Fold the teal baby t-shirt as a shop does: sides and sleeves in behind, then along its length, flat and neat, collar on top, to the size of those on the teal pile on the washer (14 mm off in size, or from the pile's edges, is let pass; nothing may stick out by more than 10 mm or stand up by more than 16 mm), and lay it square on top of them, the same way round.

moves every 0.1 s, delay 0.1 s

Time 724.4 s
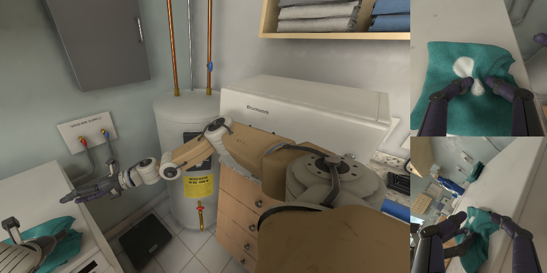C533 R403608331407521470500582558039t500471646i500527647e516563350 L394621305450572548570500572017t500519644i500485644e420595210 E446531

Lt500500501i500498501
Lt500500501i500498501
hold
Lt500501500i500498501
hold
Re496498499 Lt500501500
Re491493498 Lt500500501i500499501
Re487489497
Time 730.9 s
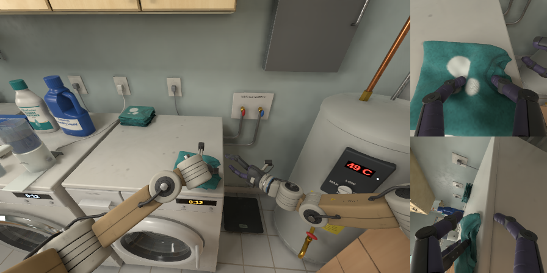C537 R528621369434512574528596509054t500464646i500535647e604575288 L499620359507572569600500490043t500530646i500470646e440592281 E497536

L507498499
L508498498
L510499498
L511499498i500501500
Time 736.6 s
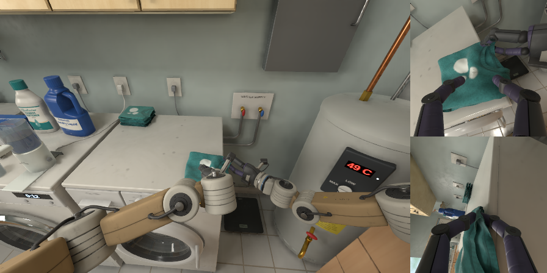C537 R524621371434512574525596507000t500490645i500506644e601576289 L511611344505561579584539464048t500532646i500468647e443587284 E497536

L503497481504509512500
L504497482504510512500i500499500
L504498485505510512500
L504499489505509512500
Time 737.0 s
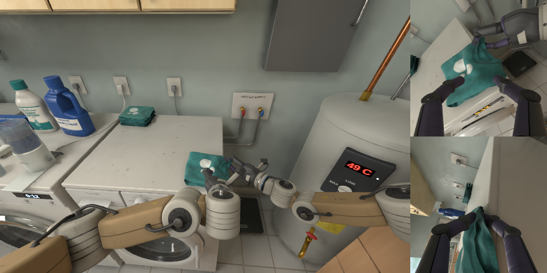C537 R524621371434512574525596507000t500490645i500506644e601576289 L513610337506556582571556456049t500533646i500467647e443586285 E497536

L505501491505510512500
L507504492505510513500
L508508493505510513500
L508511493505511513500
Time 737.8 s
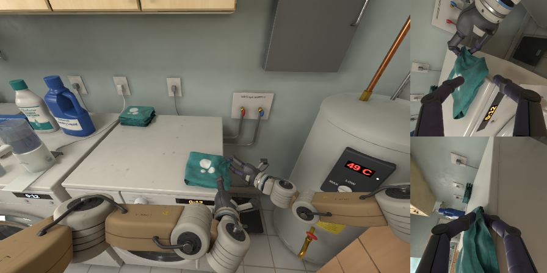C537 R524621371434512574525596507000t500490645i500506644e601576289 L519618333512547587532581452049t500533646i500467647e446579288 E497536

L500509502
L499509505
L499507507
L499504508
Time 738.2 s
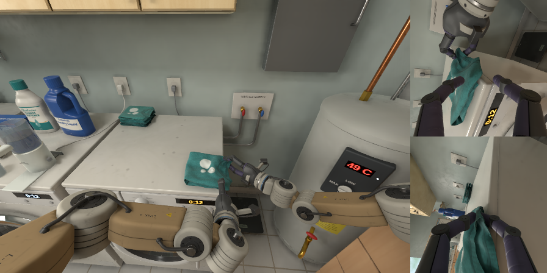C537 R524621371434512574525596507000t500490645i500506644e601576289 L519621335513546588528583453049t500533646i500467647e446578289 E497536

L499501509
L499499510
L499498511
L500498512
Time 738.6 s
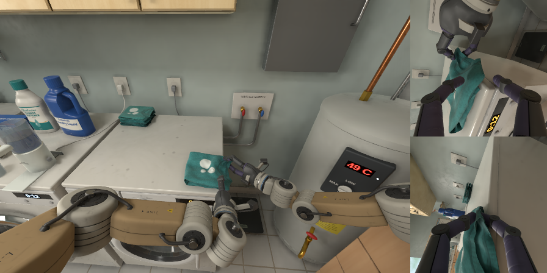C537 R524621371434512574525596507000t500490645i500506644e601576289 L519622340513546588528583452049t500533646i500467647e447576289 E497536

L500498513
L500499513
L499499508
L499498503
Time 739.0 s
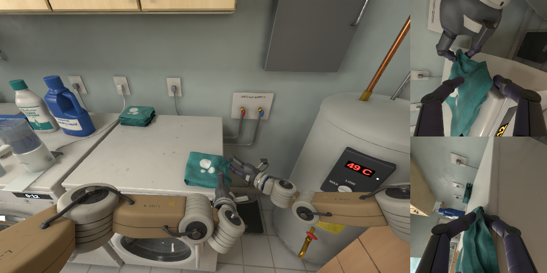C537 R524621371434512574525596507000t500490645i500506644e601576289 L519622344513546588528583452049t500533646i500467647e448575290 E497536

hold
hold
L499498499500501500500i500501500
L500498500t500495499i500507498
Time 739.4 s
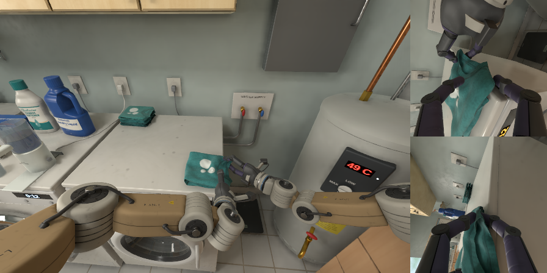C537 R524621371434512574525596507000t500490645i500506644e601576289 L519622345513546588528583452049t500533646i500467647e448575290 E497536

L500498501t500496500i500505500
L500497500t500496500i500505500
L499495499t500496501i500503501
L499495499t500496500i500504500
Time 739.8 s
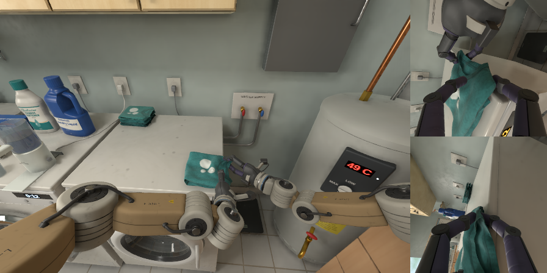C537 R524621371434512574525596507000t500490645i500506644e601576289 L520622345514546588528583452038t500528646i500473646e447575290 E497536

L499495499t500495500i500505500
L499495498t500497499i500505499
L499495498t500491497i500513496e503497501
L499496498t500496500i500504500
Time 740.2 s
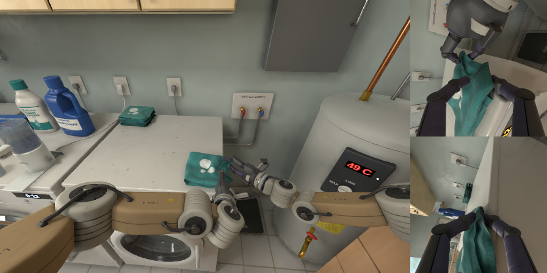C537 R524621371434512574525596507000t500490645i500506644e601576289 L520620345514546588528583452028t500523645i500479646e447575290 E497536

L499496498i500502501
L499497498t500499502i500500502
Lt500499500i500502500
Lt500490497i500514495
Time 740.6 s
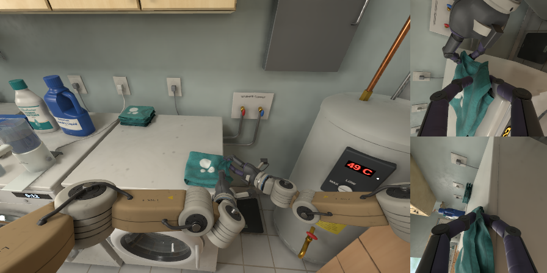C537 R524620371434512574525596507000t500490645i500506644e601576289 L520619345514546588528583452018t500519646i500483646e447574290 E497536

Lt500498499i500503499
L499498498t500494498i500509497
Lt500489495i500515493
Lt500485494i500520490
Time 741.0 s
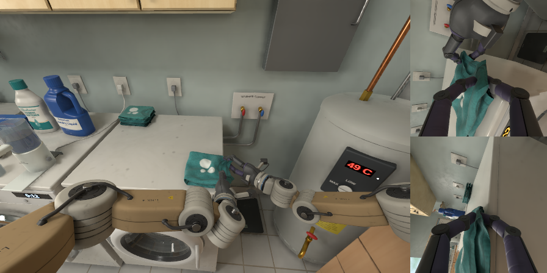C537 R524620371434512574525596507000t500490645i500506644e601576289 L520619345514546588528583452003t500512644i500492643e447574290 E497536

Lt500489496i500515493
Lt500487495i500518491
Lt500486494i500519490
L499499498i500520490
Lt500486493
L499500498
Lt500485493i500521489
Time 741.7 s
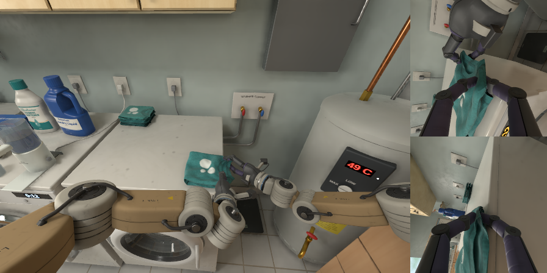C537 R524620371434512574525596507000t500490645i500506644e601576289 L520619345514546588528583452000t500510644i500493643e447574290 E497536

L500499498
hold
hold
hold
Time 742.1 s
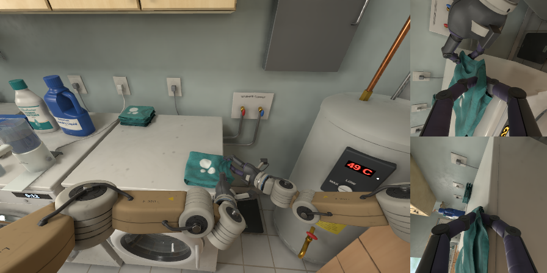C537 R524620371434512574525596507000t500490645i500506644e601576289 L520620344514546588528583452000t500510644i500493644e448574290 E497536

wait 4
R496488500500499495500 L497487499500498497500
R494477500498498491500 L495477498500497493500
R493473500497498489500 L493474498500497491500
R493475500497498489500e504464510 L493476499499497490500
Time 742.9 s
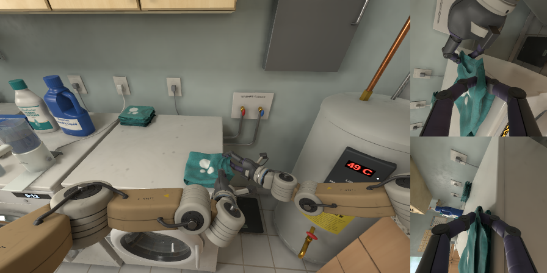C537 R522614371434520573535594506000t500490645i500506644e604567292 L518613344515546588536580452000t500510644i500494644e444574291 E497536

R492477501497497489500 L491478499499497490500
R491477501496497489500 L490478499499497491500
R489478501496498489500 L488480499499496491500
R486478501496498488500 L486480499499496491500
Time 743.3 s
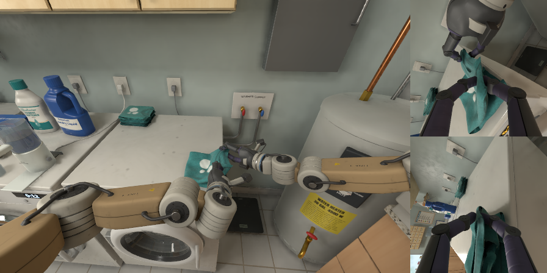C537 R519605372436533569548588503000t500490645i500506644e604553295 L515604344517546587548573452000t500510644i500494644e438577291 E497536

R485480501496498488500 L485482499499497490500
R483480501496497489500 L484482500499497490500
R482481501496498489500 L482483500498497490500
R481482502497499490500t500516492 L481484499498497490500
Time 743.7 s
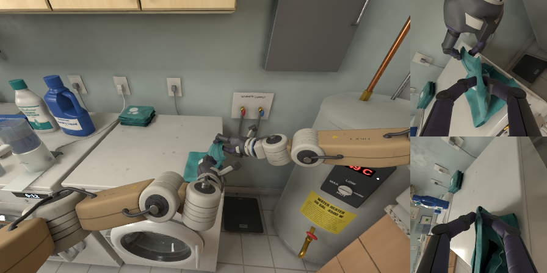C537 R512598373440547565561579500000t500490645i500506644e597541298 L509597344520546587560564453000t500510644i500494644e431581289 E497536

R479483502498499491500 L479486499498496489500
R478484501498499492500 L478486500498495488500
R477486501498500492500 L477487500498495488500
R476488501499500492500 L476488500498495488500
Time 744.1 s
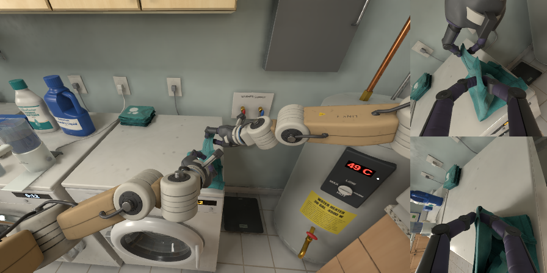C537 R504593374445555563570571499000t500490645i500506644e587534301 L500592345522546586573551454000t500510644i500494644e425587285 E497536

R474489501499500492500 L475489500497495488500
R474489501499499493500 L474490501497494487500
R474491501499499493500 L475492501498494487500
R473492501499500492500 L474493501498495488500
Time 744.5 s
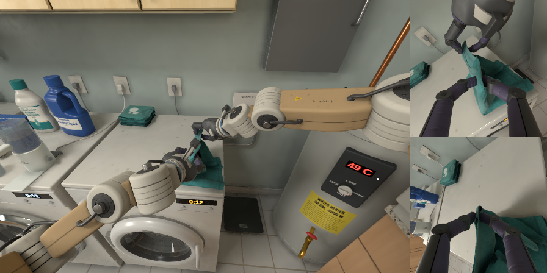C537 R495589375450561561576565499000t500490645i500506644e577530302 L491589346524546586583537457000t500510644i500494644e422593280 E497536

R473494501499500492500 L474494501497495488500
R474494501499500493500 L475495500497495489500
R484496500499500496500 L484497500499497493500
L493498499
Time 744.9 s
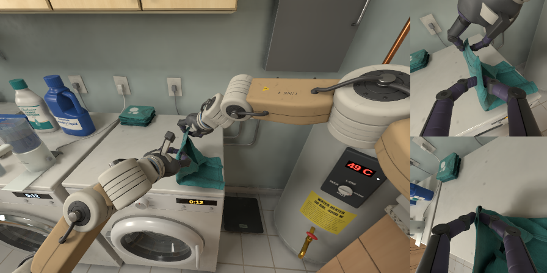C537 R484588376456567559583556498000t500490645i500506644e558528301 L481588347526546585590520462000t500510644i500494644e424605268 E497536

hold
L502498499500499501500
hold
hold
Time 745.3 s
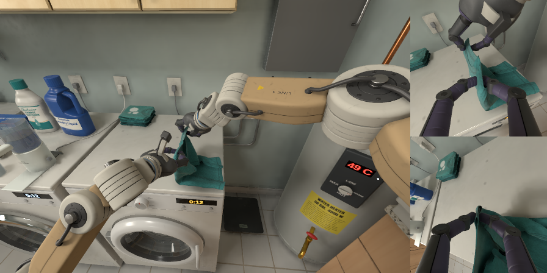C537 R484588376456567560583556497000t500490645i500506644e557528300 L480587347525546585591520463000t500510644i500494644e423604268 E497536

hold
hold
R502499499
R503499498 L502499499
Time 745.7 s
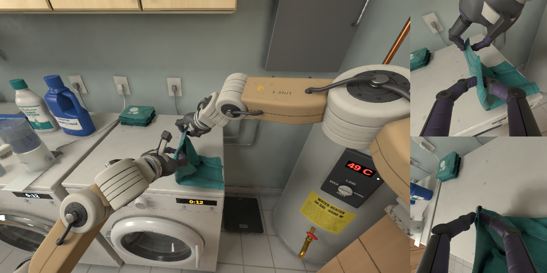C537 R484588376456567560583556498000t500490645i500506644e558528301 L480587347525546585591520463000t500510644i500494644e423604268 E497536

hold
R501498499
hold
hold
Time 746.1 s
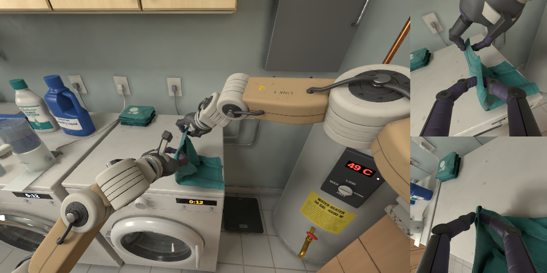C537 R485588376456567560583556498000t500490645i500506644e558528301 L480587347525546585590520463000t500510644i500494644e422603269 E497536

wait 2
R502498498 L502498498
R505498498 L504498498500501500500 B501501502
R508498498500501500500 L507498498 B501502505
R511499498500502500500 L509499498500502500500 B502503507
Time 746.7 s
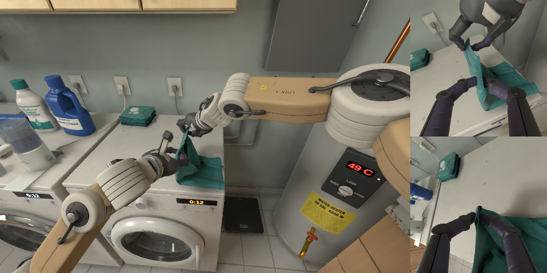C537 R486588376456567560583556497000t500490645i500506644e559527301 L482587347526546585590520462000t500510644i500494644e423603269 E497536

R514499497500502500500 L512499497 B503503509
R518499496500502500500 L516499497500502500500 B504504512
R522499496500503500500 L519498497500503500500 B504506515
R524498495500504500500 L521499496500504499500 B505507516
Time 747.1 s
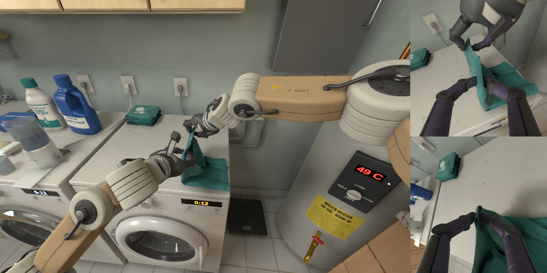C537 R493588375459567561582556494000t500490645i500506644e566526301 L488587346528546584589520459000t500510644i500494644e424601272 E497536

R525498493500504500500e519493499 L522499494500504499500 B506507518
R528499493500504500500 L524499494500504500500 B506507520
R531499493500504500500 L527498494500505500500 B506508521
R533499492500504499500 L528499493500505500500 B507509522
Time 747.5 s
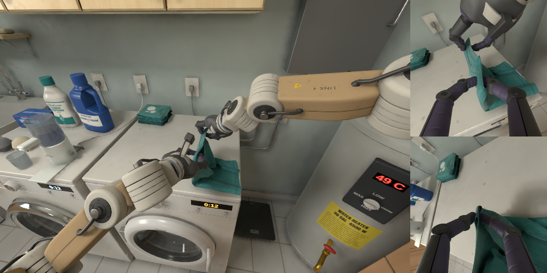C537 R503588373462567564582556490000t500490645i500506644e575523299 L497588344532546583587520455000t500510644i500494644e426599275 E497536

R533498491500504499500 L529499491500505500500 B507509523
R534499491500505500500 L529499491500505500500 B507509524
R534499489499505500500 L529498491500505500500 B507509524
R534499488499505500500 L529498490500505500500e514491509 B507509525
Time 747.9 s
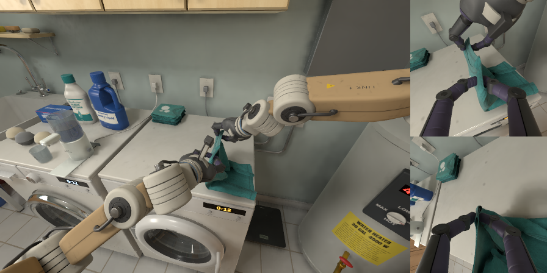C537 R519588369467567566581556484000t500490645i500506644e588521297 L510587341539546580583520448000t500510644i500494644e432595279 E497536

R533498489500505500500 L528499490500505500500e514492507 B507509525
R533498488500505499500 L528499490500506500500 B508510524
R531499488500505499500 L527499489500506499500 B508509523
R529499488500504500500 L524499489500505499500 B507508522
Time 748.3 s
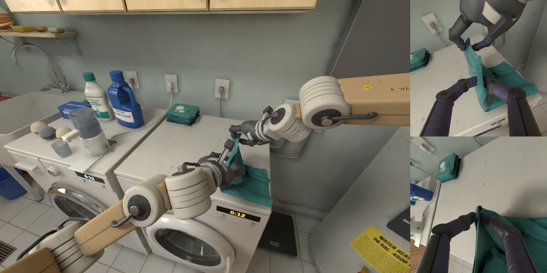C537 R533588364472567569580556478000t500490645i500506644e599520293 L523588337545545577579520442000t500510644i500494644e438592281 E497536

R527499488499504500500 L523499489500504500500 B506508521
R526498488499504500500 L523498489500504500500 B506508520
R522498489500504499500e515498490 L519498490500504500500 B505507518
R519498491500503499500e513498491 L516499491500503500500 B504506515
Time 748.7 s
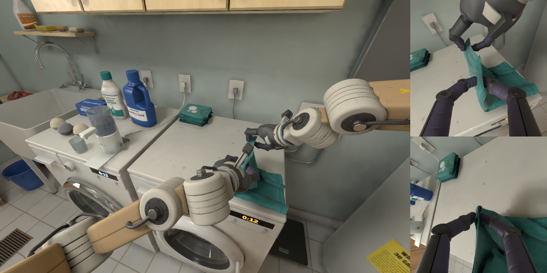C537 R544588360475567570578556474000t500490645i500506644e608520288 L532587333549546574576520438000t500510644i500494644e443590282 E497536

R517499491500503500500e512500492 L515499492500503500500 B504505514
R514498492 L512498493 B504505512
R511499493500502500500 L509499494500502500500 B503504509
R507499495 L505498495 B502502506
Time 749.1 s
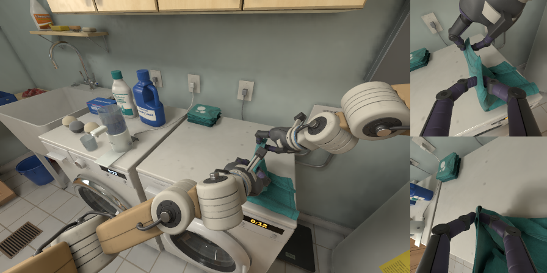C537 R551588357478567571577556471000t500490645i500506644e613520284 L537588330551546573574520435000t500510644i500494644e446588282 E497536

R504499496 L503498496500501499500 B501501504
R502498498
hold
R499498499
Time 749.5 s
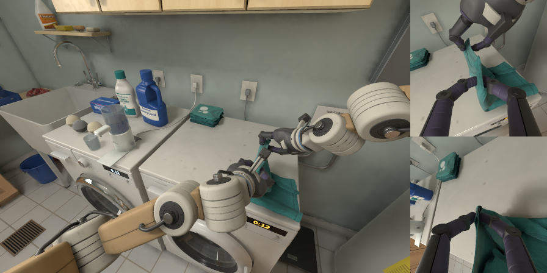C537 R552588356478567571577556471000t500490645i500506644e614520284 L539587329552545572573520435000t500510644i500494644e446588282 E497536

L499499499
hold
hold
hold
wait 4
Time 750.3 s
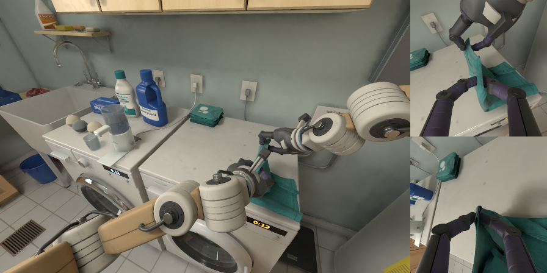C537 R552588356478567571577556471000t500490645i500506644e614520284 L539588330552545572573520435000t500510644i500494644e446588282 E497536

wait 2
R490498503499500497500 L489499503497498496500
R480498507499499494500 L479499507494495491500
R473498510500498492500 L473500509493493489500
R474499509501498491500 L475501509493492488500
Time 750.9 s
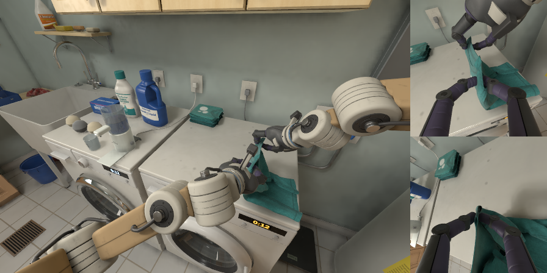C537 R546588359482569570581550471000t500490645i500506644e604518289 L532588332552545572578508438000t500510644i500494644e443593279 E497536

R476501508501498491500 L477502509492491488500
R477503508502497491500 L477503509492491488500
R477503509502497491500 L477504508492491489500
R477504509502497491500 L477505508493491489500
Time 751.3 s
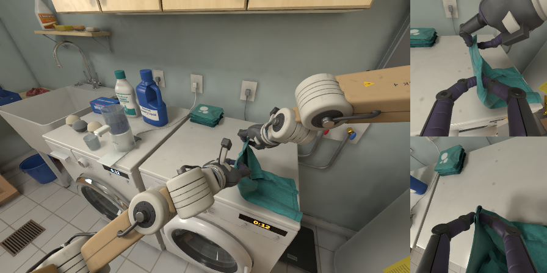C537 R537589363488570570588540475000t500490645i500506644e590516295 L523590337551545573585487449000t500510644i500494644e439599274 E497536

R476506508501497491500 L477506508493491488500
R478507508501496491500 L478507507493491488500e491510489
R479507508502496492500 L479509507492491488500e493509489
R480508507502496492500 L480509507493491488500e495509488
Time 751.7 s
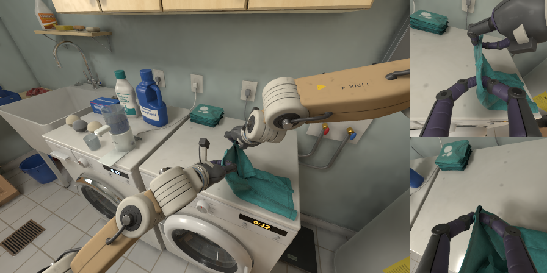C537 R529592367493571570593530480000t500490645i500506644e580517298 L515593340550545574587470460000t500510644i500494644e437603270 E497536

R481510507501496492500 L482510507493491489500
R482511506501496492500 L482511506493491489500
R483512506501496492500 L484512505494492490500
R484512505502496492500 L485513505495493491500e505510482
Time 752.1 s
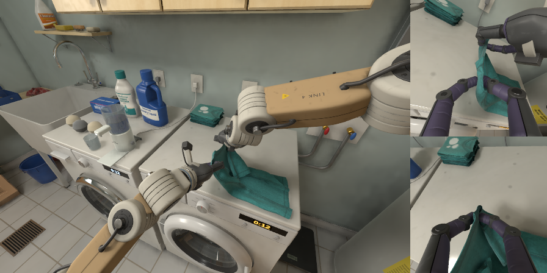C537 R521598371497570571597518486000t500490645i500506644e565522300 L507598344548545575584451477000t500510644i500494644e435608263 E497536

R486513505501496492500 L486514505495494492500
R487514504501496492500 L487515504495494492500
R488515504501495493500 L488515504495493492500
R489516504501495493500 L490516503495493491500
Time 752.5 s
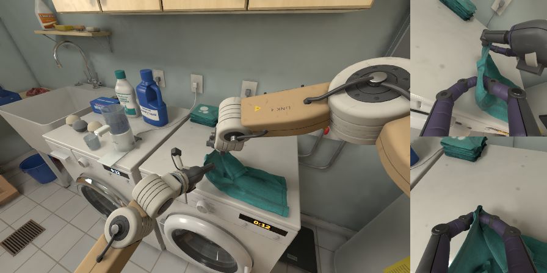C537 R515604373501570571600506493000t500490645i500506644e556527300 L502605346546546576579440488000t500510644i500494644e437611256 E497536

R492516503501495493500e487520501 L492517502496494491500
R493517502501495493500e489524502 L493518502496494491500e506505486
R495518501501495493500e491524501 L494518501495494492500e512504484
R496518501501495493500e492523501 L496518500495494492500e512503486
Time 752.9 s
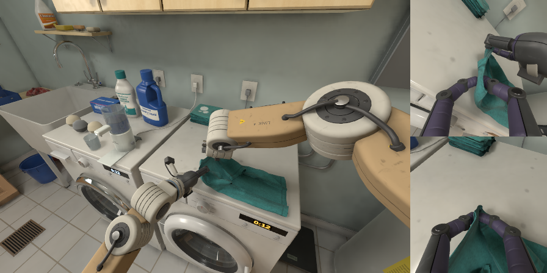C537 R512611375503570572600497499000t500490645i500506644e552533300 L499612348546545577572431498000t500510644i500494644e438613251 E497536

R498511500e495515501 L498512499497496495500
Re498506500 L499504499
hold
R501498499500500500500
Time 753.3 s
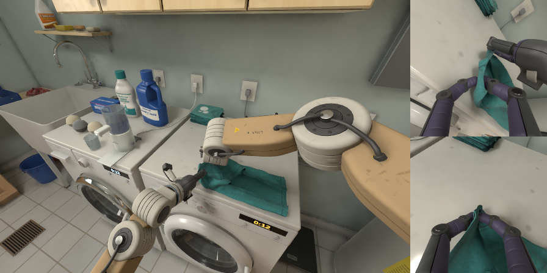C537 R511615375504569572600492502000t500490645i500506644e550539301 L498616348545545577568426504000t500510644i500494644e441614247 E497536

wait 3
L500498499
hold
L500498499
hold
hold
R497502499 L497501499
R494505499e495512500 L495504499500500501500
R493507500500500502500e499515501 L494506499502502505500
